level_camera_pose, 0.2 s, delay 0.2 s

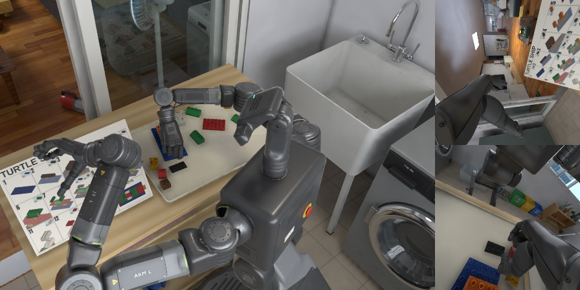R -107 1126 1047, 0 100 0, 33 0 -94, 18, tips 17 23 106, 18 67 108, 6 44 74, -10 40 66, -21 39 60. L -373 789 656, -71 63 -33, 52 15 -84, 96, tips 15 12 123, 21 -106 124, 4 -106 125, -13 -107 122, -28 -104 102. Base. Camera 1201, 3 72 70, 100 -4 0
R473782512500600500533500406018t500500500i500500500m500500500r500500500l500500500 L407697414429563467552515416096t500500500i500500500m500500500r500500500l500500500 B500500500

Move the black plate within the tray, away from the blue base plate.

R474791510500600500549500413015t500502500i500501500m500500499r501500500 L407697414429562467552515416096
